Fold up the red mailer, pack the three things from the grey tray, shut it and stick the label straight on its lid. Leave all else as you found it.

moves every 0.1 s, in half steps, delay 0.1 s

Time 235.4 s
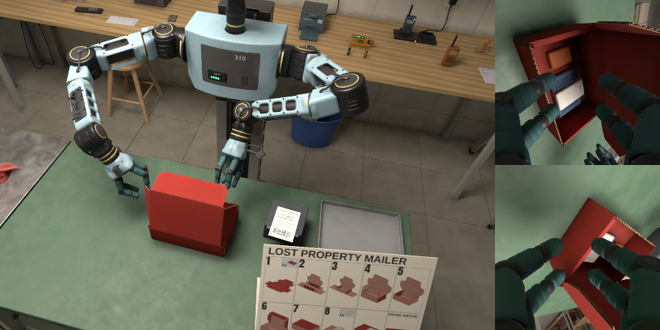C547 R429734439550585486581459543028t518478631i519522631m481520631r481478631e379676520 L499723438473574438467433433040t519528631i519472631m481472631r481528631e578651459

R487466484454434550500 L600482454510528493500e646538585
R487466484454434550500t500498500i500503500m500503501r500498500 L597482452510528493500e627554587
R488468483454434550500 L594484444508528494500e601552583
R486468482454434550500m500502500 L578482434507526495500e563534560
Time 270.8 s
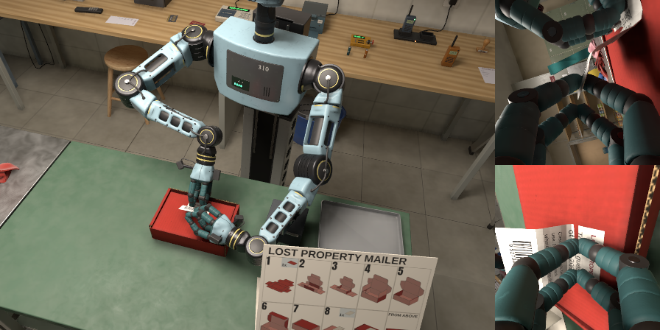C547 R474743431484577439519563575000t518497630i519506630m481504631r481495631e418688503 L473732414415501553485595473000t518509629i519497629m481495631r481505631e563712446

Lt500495498i500507497m500510495r500490495
Lt500499500i500500499m500499500r500499500
Lt500502500i500498500m500498500r500502500
Lt500504500i500496500m500496500r500504500
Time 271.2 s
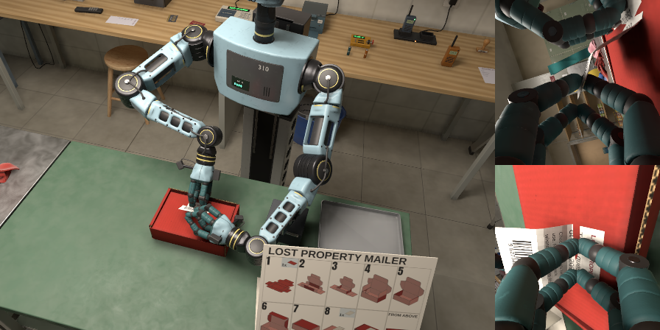C547 R474743431484577439519563575000t518497630i519506630m481504631r481495631e418688503 L473732414415501553484595473000t518510629i519497629m481494631r481506631e563712445

Lt500512501i500486501m500487500r500514500
Lt500516501i500484501m500486499r500514499
Lt500517501i500487501
Lt501513501i500493501m500495500r500506500
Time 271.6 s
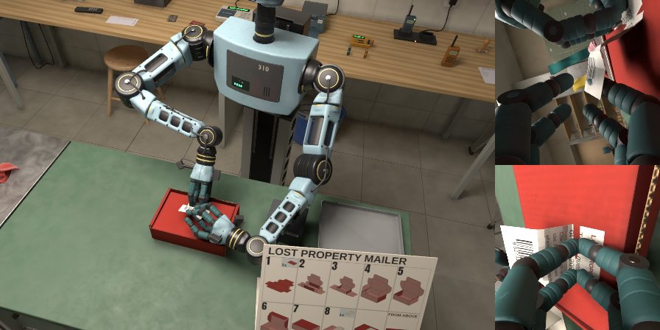C547 R474743431484577439519563575000t518497630i519506630m481504631r481495631e418688503 L474731414415501553484595473018t518520630i519486630m481483631r481516631e563712445

Lt501509501m500498500
Lr500501500
Lt500503501i500499500
Lt500500501i500499500
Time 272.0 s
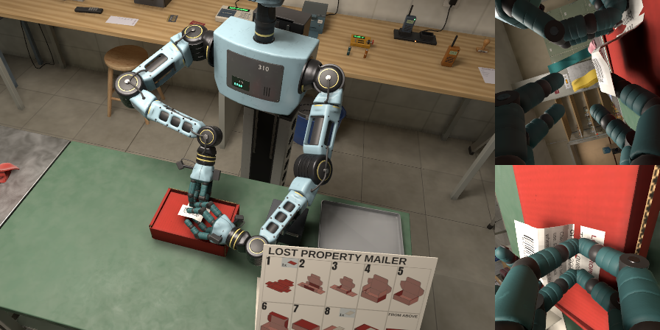C547 R474744431484577439519563575000t518497630i519506630m481504631r481495631e418688503 L474731414415501553485595473036t519532631i519479631m481478631r481522631e563712445

Lt500498500
Lt500497500
Lt500497499
Lt499497499
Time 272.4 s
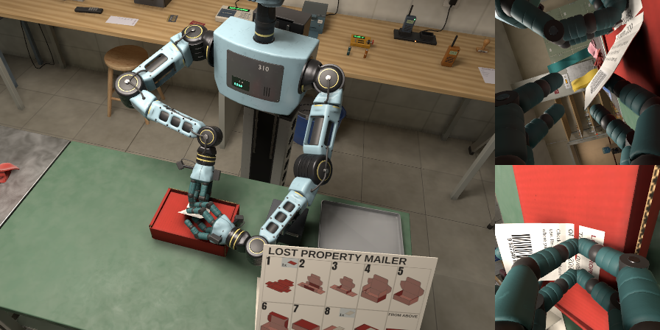C547 R474744431484578439519563575000t518497630i519506630m481504631r481495631e418688503 L473731414415502553485595473036t519531632i519478631m481478631r481522631e563712445

Lt499497500
Lt500497500
Lt500497500
Lt500495500
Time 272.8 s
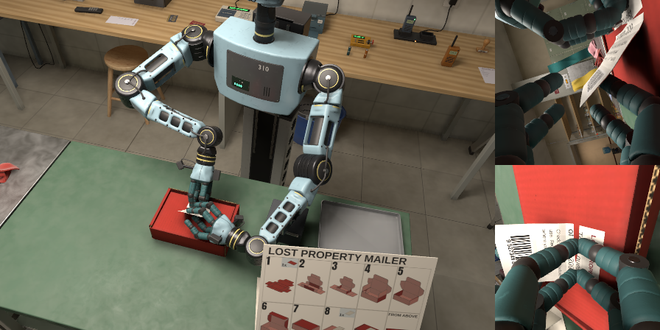C547 R474744431484578439519563575000t518497630i519506630m481504631r481495631e418688503 L473731414415501553485595473032t518527631i519478631m481478631r481522631e563712445

hold
hold
hold
hold
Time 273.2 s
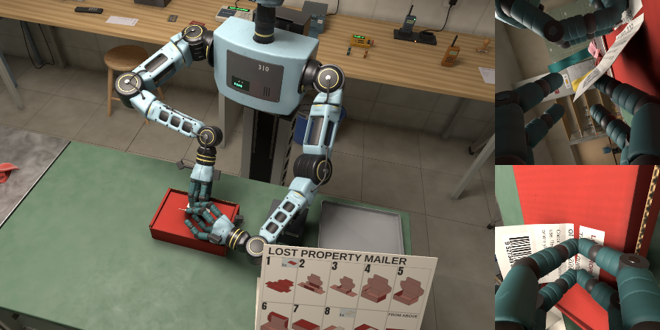C547 R474744431484578439519563575000t518497630i519506630m481504631r481495631e418688503 L473731414415501553484595473027t518522631i519478631m481478631r481522631e563712445

L493498490500492500500
L485496476500484500500
L480496465500476500500e500496497
L478496459500472500500e503498498
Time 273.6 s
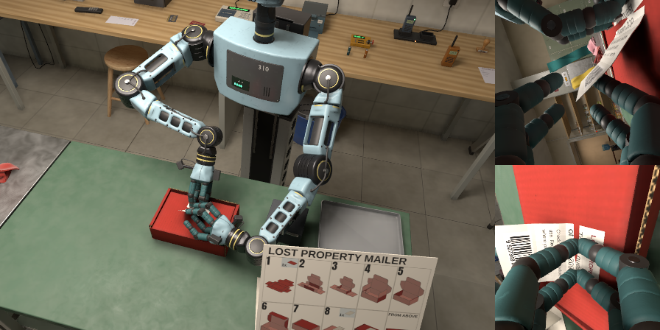C547 R474744431484577439519563575000t518497630i519506630m481504631r481495631e418688503 L473731412414501550485595473027t518522631i519478631m481478631r481522631e562712446

L480496455500470500500
L488494455500468500500
L505488455500468500500
L526480457498468501500
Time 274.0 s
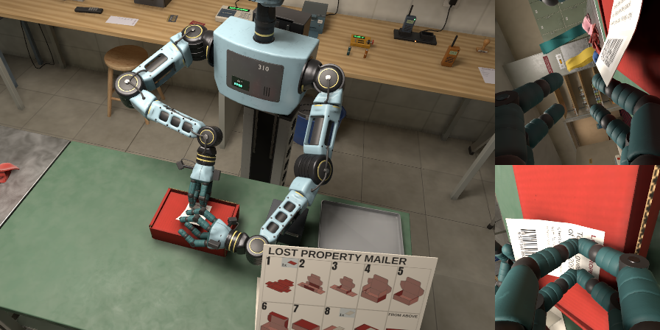C547 R474744431484578439519563575000t518497630i519506630m481504631r481495631e418688503 L469731405407501537490595471027t518522631i519478631m481478631r481522631e563713446

L553470467498472501500
L571462479500476500500
L559468493
hold
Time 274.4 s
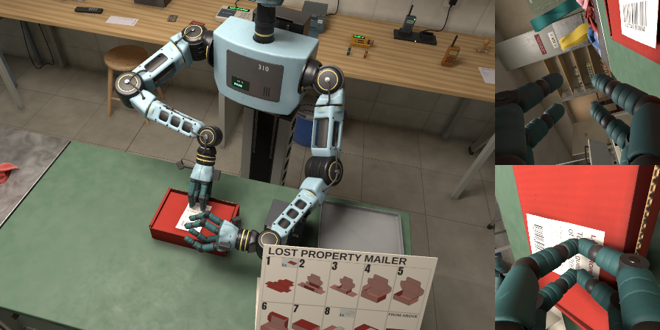C547 R474744431484578439519563575000t518497630i519506630m481504631r481495631e418688503 L475727398402502521495595469027t518522631i519478631m481478631r481522631e574717448

L511494502
hold
hold
R499504498514500495500 L536484516
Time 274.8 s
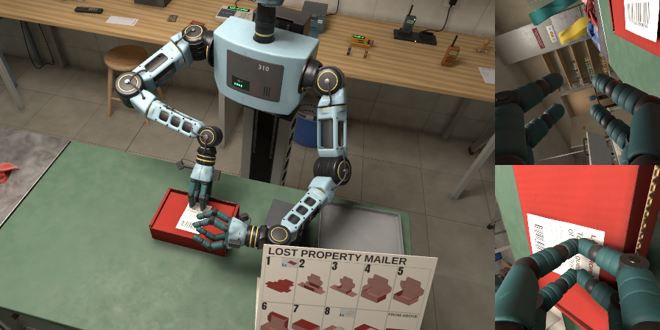C547 R474744431484578439519563575000t518497630i519506630m481504631r481495631e418688503 L480725398402502518496595469027t518522631i519478631m481478631r481522631e579718449

R499502496526500492500 L572468532e585504520
R498502494539500489500 L602458548499498498500e621498532
R500502493545500488500 L612458555499498496500t500503500i500496500m500497500r500503500
R498502494547500487500 L615464558500498490500
